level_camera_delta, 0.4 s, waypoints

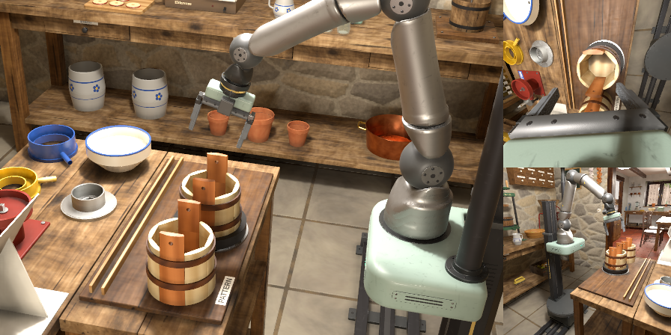R -53 744 1431, -29 96 6, 95 29 -13, 110. Base. Camera 1042, 2 50 86, 100 -4 0

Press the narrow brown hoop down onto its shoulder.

done
